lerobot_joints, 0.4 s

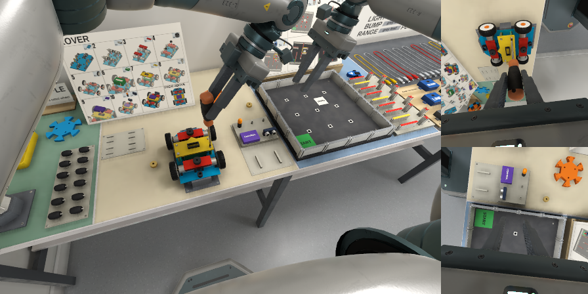R joints 94 66 -89 92 -73 87 -63, 591 -424 180, 0 30 -95, 100 0 0, 40. L joints 113 -18 -109 73 -63 107 -3, 504 -103 228, -2 57 -82, -100 -6 -2, 33. Torso joints 655. Base. Camera 125 -24 586, 58 -16 -80, -27 -96 0
{"right_j1.pos": 94.2, "right_j2.pos": 66.2, "right_j3.pos": -89.0, "right_j4.pos": 92.5, "right_j5.pos": -72.7, "right_j6.pos": 86.9, "right_j7.pos": -63.4, "right_grip.pos": 32, "left_j1.pos": 112.8, "left_j2.pos": -18.4, "left_j3.pos": -109.4, "left_j4.pos": 73.2, "left_j5.pos": -63.1, "left_j6.pos": 107.0, "left_j7.pos": -2.9, "left_grip.pos": 25, "t1.pos": 654.8, "forward.pos": 0.0, "left.pos": 0.0, "turn_left.pos": 0.0}

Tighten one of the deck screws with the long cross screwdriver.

{"right_j1.pos": 94.2, "right_j2.pos": 66.1, "right_j3.pos": -89.0, "right_j4.pos": 92.3, "right_j5.pos": -72.7, "right_j6.pos": 86.9, "right_j7.pos": -63.4, "right_grip.pos": 32, "left_j1.pos": 115.7, "left_j2.pos": -16.4, "left_j3.pos": -107.2, "left_j4.pos": 87.9, "left_j5.pos": -74.3, "left_j6.pos": 100.9, "left_j7.pos": -17.9, "left_grip.pos": 0, "t1.pos": 654.3, "forward.pos": 0.1, "left.pos": -0.1, "turn_left.pos": 0.0}
